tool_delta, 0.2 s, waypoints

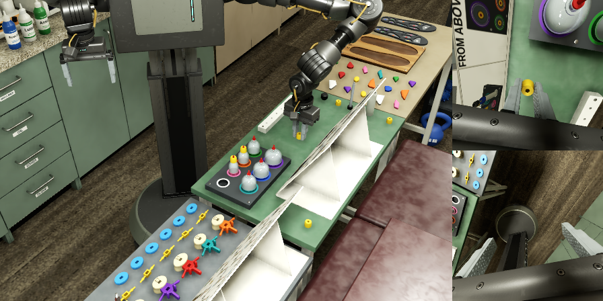R -399 743 1221, 0 100 0, -99 0 -12, 110. L 225 1051 1342, 0 100 -1, -78 0 62, 20. Base. Camera 1125, -2 64 77, 100 2 0

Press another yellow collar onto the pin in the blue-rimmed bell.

R501500500500500500500 L552505467499499514490 B500500500
